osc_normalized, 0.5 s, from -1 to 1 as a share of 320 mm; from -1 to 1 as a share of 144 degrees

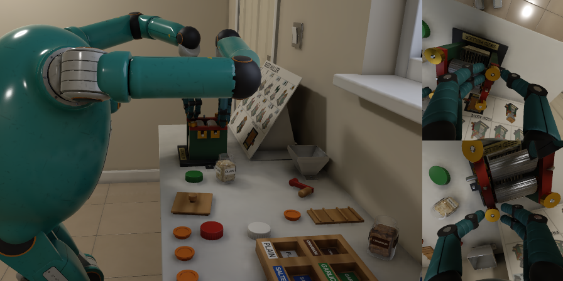R 488 -70 955, -2 3 -100, 53 85 2, 27, tips 0 -23 145, 12 22 147, -12 22 146. L 435 56 956, 1 -3 -100, 10 99 -3, 27, tips 0 23 145, 12 -22 147, -12 -21 146. Base. Camera -103 -1102 1284, 45 84 -32, 89 -46 2

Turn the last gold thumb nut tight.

[0.000, 0.000, 0.000, 0.000, 0.000, 0.002, 0.74, 0.000, 0.024, -0.007, 0.000, -0.023, -0.006, 0.000, -0.020, -0.006, 0.000, 0.000, 0.000, 0.000, 0.000, 0.000, 0.82, 0.000, -0.034, -0.011, 0.000, 0.031, -0.008, 0.000, 0.028, -0.008, 0.000, 0.000, 0.000]
